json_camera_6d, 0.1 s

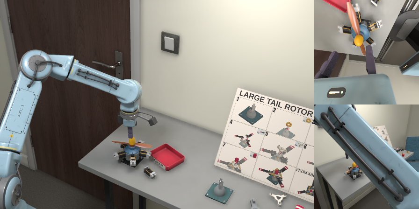R -100 114 1557, 0 83 56, -15 55 -82, 72. Camera 1092, 2 -84 -54
{"arm": {"position": [-0.100, 0.114, 1.557], "rotation": [0.989, 0.081, -0.123, -0.147, 0.551, -0.821], "gripper": 0.072}}

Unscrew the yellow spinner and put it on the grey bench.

{"arm": {"position": [-0.101, 0.134, 1.576], "rotation": [0.987, 0.104, -0.126, -0.162, 0.536, -0.829], "gripper": 0.072}}
